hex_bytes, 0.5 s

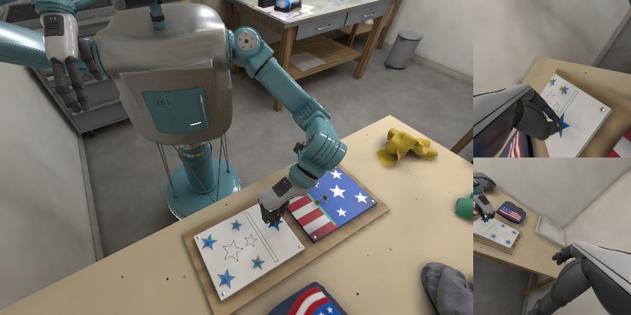R -319 261 432, 0 100 0, 12 0 -99, 96, tips 15 -12 123, 21 106 124, 4 106 125. L 82 544 270, 6 98 -17, 93 1 37, 0, tips 16 -38 123, 17 -51 125, 7 -44 67. Camera 615, -2 75 66, 100 2 0

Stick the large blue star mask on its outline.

8008008008008008000008008008008008008008008008007882BA86C84680B60CFFA8047CB7F481183F7F18007FB7E2
